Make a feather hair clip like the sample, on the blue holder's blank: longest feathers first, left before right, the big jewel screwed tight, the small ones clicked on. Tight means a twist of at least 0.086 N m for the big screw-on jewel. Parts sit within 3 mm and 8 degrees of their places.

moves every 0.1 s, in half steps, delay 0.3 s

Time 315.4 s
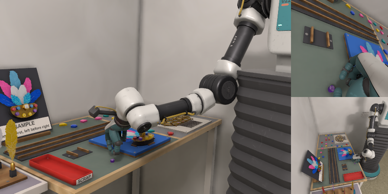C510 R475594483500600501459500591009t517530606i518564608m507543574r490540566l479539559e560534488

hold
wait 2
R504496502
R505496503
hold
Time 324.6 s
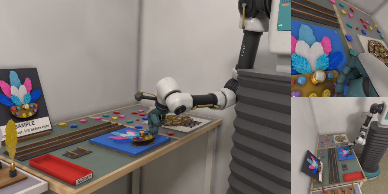C510 R510588530499600500479500598000t518540606i520551607m506543573r490540565l479539559e591543532

R505526498m500500497r499500497l500500498
R504526497m500500497r499500497l500500498
R504524497500500496500m501500497r500500497l500501498
Rm501500497r500501497l500501498
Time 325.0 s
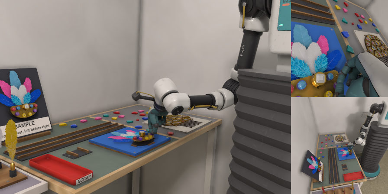C510 R510589530498600500484500599000t518540605i521550606m506543569r490540561l479539555e590543531

Rm500500497l500501498
hold
R502504501t501504499i500496499
R498472508t500499501i499502501m500500504r500500503l500500502
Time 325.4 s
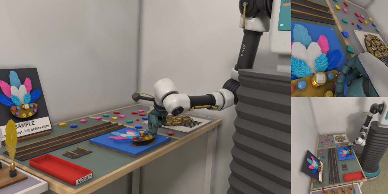C510 R510589530498600500484499599000t518540604i521550605m507543565r490541558l478541553e590543531

R489454533501498498500t500492503i499511502m500499507r500499504l500499503
R472460567500494500500t500490501i499514501m500499507r500499507l501498506
R464480594500492500500t500492501i498510501m500501506
R458492605500492500500r500501503l500500504
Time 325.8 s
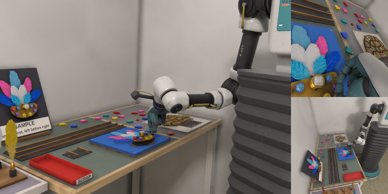C510 R509585533500600500484500599000t518538606i520554607m506543568r490540560l478540554e589542536

R456496604500492500500t500499500r500500502l500500502
R456496601500492500500
R457496602502492501500r500500501
R458496600502492501500
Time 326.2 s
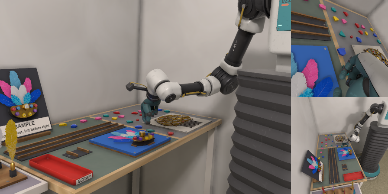C510 R500583554500600500478500598009t518530607i518564608m506544574r490540565l478539559e581530559

R457496602500492500500
R456494604500492500500
R456494604502490501500
R458496605502490501500
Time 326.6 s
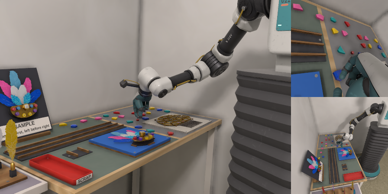C510 R491583576500600500473500596009t518530607i518564608m506544574r490540566l479539560e574514575

R462496593500492500500
R468494578502494501500
R480496553502496501500
R492496523
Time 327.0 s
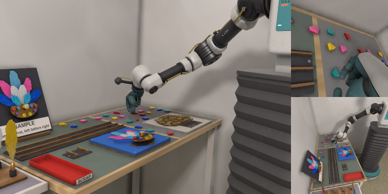C510 R482583597500600499466501594009t518530607i518564608m506544574r490540566l479539560e568506579

hold
hold
hold
R502498496
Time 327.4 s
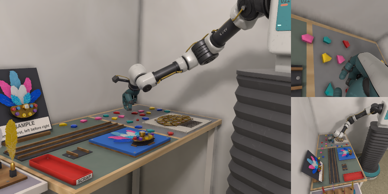C510 R479582605500600500465500594009t518530607i518564608m506544574r490540566l479539560e566506578

hold
B501500495
B502500481
B504501466
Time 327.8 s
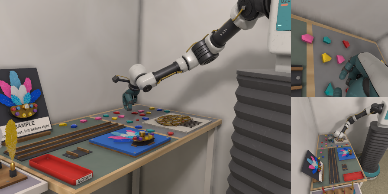C510 R480583604500600500465500594009t518530607i518564608m506544574r490540566l479539560e566506578

B504501460
B504501467
B502500484
hold
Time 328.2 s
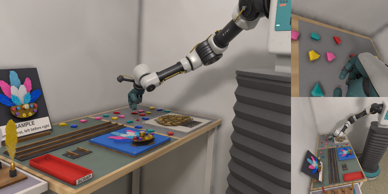C510 R490583615500600500473500596009t518530607i518564608m506544574r490540566l479539560e574506581

hold
hold
hold
hold
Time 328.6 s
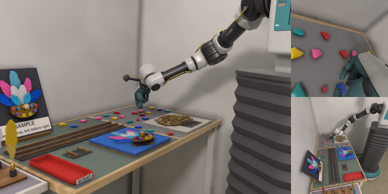C510 R493583618500600500476500597009t518530607i518564608m506544574r490540566l479539560e576506582

R501516498
R500538500
R499552497
R499548497
R500544496
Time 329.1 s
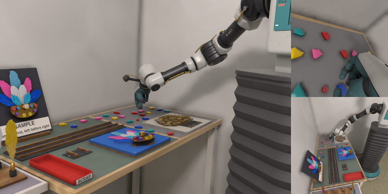C510 R493585618500600500476500597009t518530607i518564608m506544574r490540566l479539560e576511579

R500534496
R501526498
R503518499
hold
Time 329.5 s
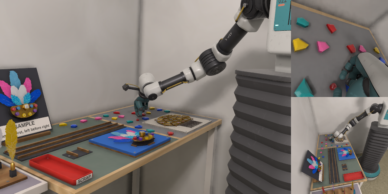C510 R493596618500600500476500597009t518530607i518564608m506544574r490540566l479539560e573519570

hold
R501496498
hold
hold
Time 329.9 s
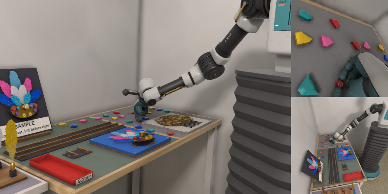C510 R493600618500600500475500597009t518530607i518564608m506544574r490540566l479539560e571520568

hold
hold
R502494496i500501500
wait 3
Rt500505500i500495500
hold
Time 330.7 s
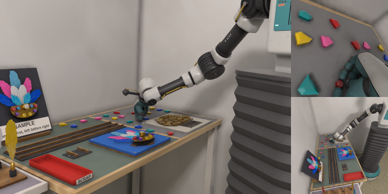C510 R493599618500600500476500597009t518530607i518565608m506544574r490540566l479539560e572520568

Ri501495500
Ri501495500
Rt500498499i500498499l500500499
Rt500501498i500497498m500500497r500500497l500500498
Ri500498498l501500497
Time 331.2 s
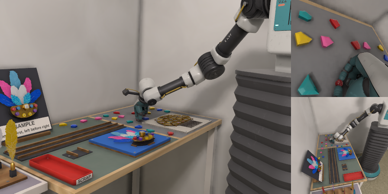C510 R493599618500600500476500597003t518534607i518560608m506544574r490540566l479539560e571520568

Rt501504499i501497499m500500497r500500497
Rm500500497r500500497l501501497
Rm500500497r500500497
Rt500504499i500496499m500500497r500500497l500500498
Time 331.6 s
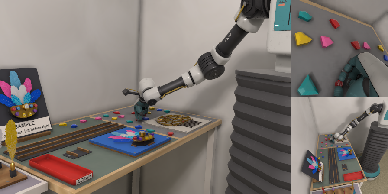C510 R493599618500600500476500597003t518533606i518559607m506544571r490540564l479539557e571520568

R501492498m500500497r500501497l500500498
R501478498t500503499i500497499m500500497l500501498
R503456499t500502499i500498499m500500499l500501499
R502432496m500500501r499501501l500501501
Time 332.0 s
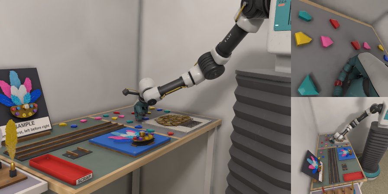C510 R493599618500600500476500597002t518534606i518558608m506544568r490540560l479539555e572520569

R504420489500498500500l500500501
R507436458500486500500
R512462424501472498500
R516484404499464497500
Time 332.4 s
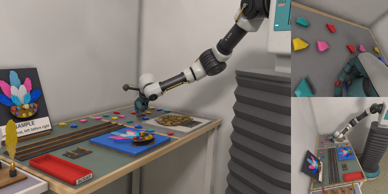C510 R493590618500600500475500597003t518534606i518558608m506544567r490541559l479541554e576511578

R517492400498460499500
R517496400498460499500
R516498401500460500500
R513498402500460500500
